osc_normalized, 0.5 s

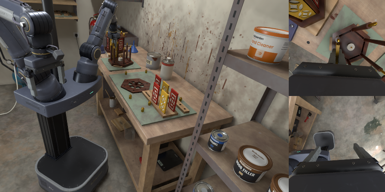R 329 -330 1187, 0 0 -100, 0 -100 0, 110. L -86 693 1038, 2 14 -99, 99 -14 0, 7. Base. Camera 897 -729 1546, -35 79 -51, 89 45 10

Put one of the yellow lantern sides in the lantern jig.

[0.000, 0.000, 0.000, 0.000, 0.000, 0.000, -1.00, 0.001, 0.002, -0.111, 0.000, 0.000, 0.000, 1.00, 0.000, 0.000, 0.000]
